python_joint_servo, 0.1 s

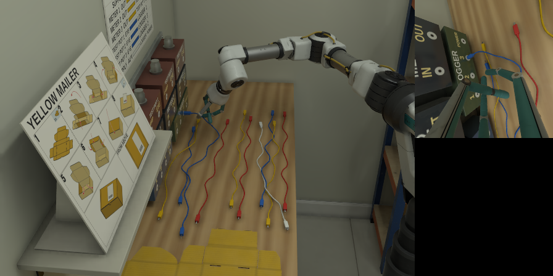R joints 113 90 -103 99 -127 81 87, 517 -683 93, 28 -56 -78, -14 78 -61, 36, tips 0 53 154, 9 5 199, -9 5 199. Torso joints 258. Base. Camera 891 946 1038, -20 -82 -53, -97 25 -3
arm.servo_j([1.972, 1.579, -1.798, 1.728, -2.219, 1.422, 1.521])
arm.gripper.move(0.036)
arm.move_thumb(0.000, 0.053, 0.154)
arm.move_index(0.009, 0.005, 0.199)
arm.move_middle(-0.009, 0.005, 0.199)
torso.move(0.258)
base.move(0.000, 0.000, 0.000)

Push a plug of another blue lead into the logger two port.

arm.servo_j([1.929, 1.426, -1.812, 1.647, -2.228, 1.524, 1.806])
arm.move_thumb(0.000, 0.053, 0.155)
